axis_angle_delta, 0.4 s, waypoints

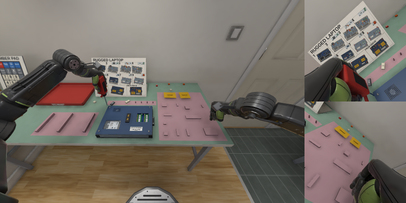R 430 -303 909, -1 0 -100, 100 -1 -1, 0, tips 21 44 80, 17 46 124, 6 43 75, -10 41 66, -23 39 59. L 600 292 983, 1 -2 -100, -99 10 -2, 35, tips 9 -20 123, 21 -70 125, 4 -71 125, -13 -67 122, -28 -68 109. Base. Head 0 42. Camera 106 0 1320, 74 0 -67, 0 -100 0

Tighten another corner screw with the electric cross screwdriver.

right position: 0.1 0.0 -0.1; rotation: 0.53 0.85 -0.05 0.1; thumb: 0.0 0.0 0.1; index: 0.0 0.2 0.1; middle: 0.0 0.0 0.0; ring: 0.0 -0.1 0.1; little: 0.0 0.0 0.1
left position: 0.0 0.0 -0.2; rotation: 0.58 0.72 -0.39 0.4; gripper: 2.0; thumb: 1.1 -4.2 -1.6; index: -0.1 1.9 -0.6; middle: 0.1 1.5 -0.4; ring: 0.0 0.6 -0.2; little: 0.0 0.0 0.0
base: 0.0 0.0 0.0
